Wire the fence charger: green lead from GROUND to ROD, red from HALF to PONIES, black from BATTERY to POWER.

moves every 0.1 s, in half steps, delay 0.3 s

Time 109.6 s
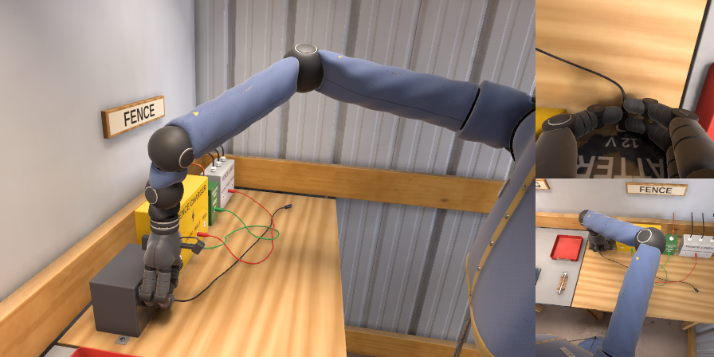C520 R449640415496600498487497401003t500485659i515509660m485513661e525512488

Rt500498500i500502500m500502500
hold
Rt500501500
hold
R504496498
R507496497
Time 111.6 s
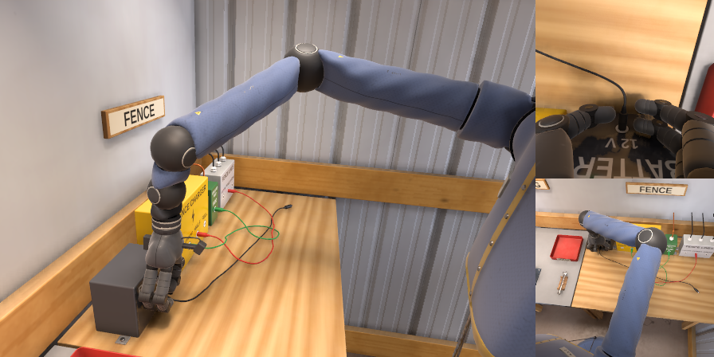C520 R450638414496600497487497401026t500475659i515524660m485524660e526511488

R546452568500514500500e540470569
R552472591501522498500e549482584
R554488605499530497500e555496593
R553496607498534499500e556506592
R553498604500538500500e558508588
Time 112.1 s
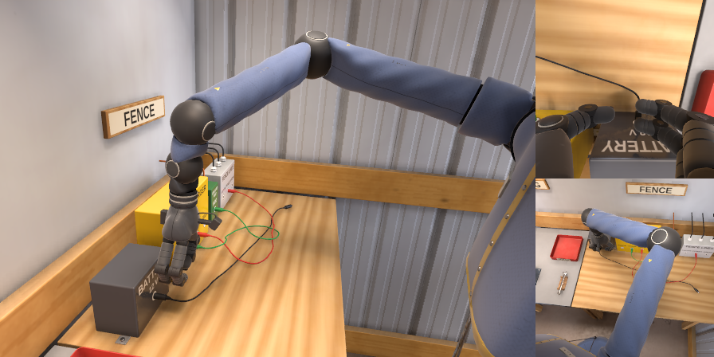C520 R459627427495600498478497402028t500474659i515525660m485525660e535503503

R551498600501538498500e558510581
R549498599501540498500e561510578
R549498599501542498500e563510574
R550496597503544499500e564510570
R550498597503546499500e564512566
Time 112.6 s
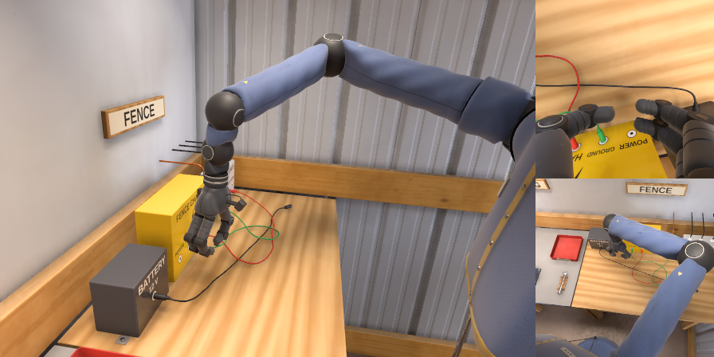C520 R472627455495600499447497415028t500474659i515525660m485525660e551504527

R548498596500546500500e566512562
R547498595500548500500e569506559
R547498595501548498500e564478544
R547496595503548499500e562474537
R545496594503546499500e564492541
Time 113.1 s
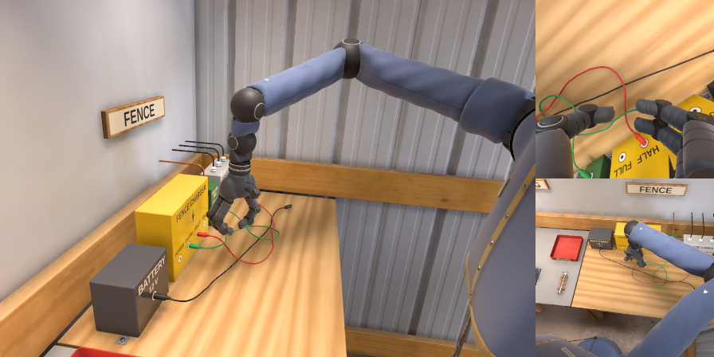C520 R485627481495600502417496444028t500474659i515525660m485525660e569506544

R548498593501548498500e568510546
R548498596501548498500e571514546
R547498595503548499500e568514542
R547498598503548499500e569516540
R547496595501546498500e569516537
